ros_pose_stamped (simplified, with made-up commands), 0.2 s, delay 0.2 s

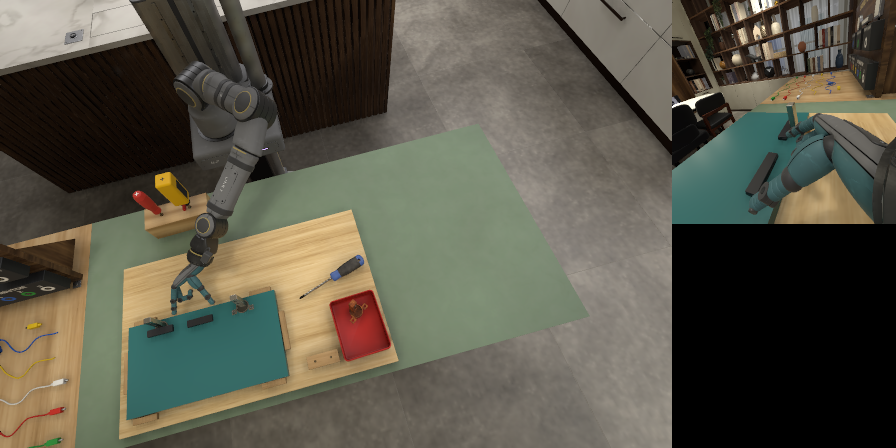R 641 -138 934, 83 0 -56, 0 -100 0, 61, tips 12 -11 103, 13 89 104, 5 36 62. Base. Camera 919 245 1774, -43 4 -90, 25 96 -8
pose: {position: {x: 0.6409, y: -0.1380, z: 0.9337}, orientation: {x: 0.882, y: -0.001, z: 0.471, w: 0.002}}
gripper: {position: 0.0606}
thumb: {thumb_x: 0.0124, thumb_y: -0.0106, thumb_z: 0.1032}
index: {index_x: 0.0126, index_y: 0.0889, index_z: 0.1038}
middle: {middle_x: 0.0052, middle_y: 0.0364, middle_z: 0.0621}
base: {forward: 0.0000, left: 0.0000, turn_left: 0.000}

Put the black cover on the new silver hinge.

pose: {position: {x: 0.6658, y: -0.1385, z: 0.9029}, orientation: {x: 0.882, y: 0.009, z: 0.471, w: -0.002}}
gripper: {position: 0.0611}
thumb: {thumb_x: 0.0128, thumb_y: -0.0104, thumb_z: 0.1033}
index: {index_x: 0.0130, index_y: 0.0883, index_z: 0.1044}
middle: {middle_x: 0.0056, middle_y: 0.0362, middle_z: 0.0621}
base: {forward: 0.0000, left: 0.0001, turn_left: 0.000}
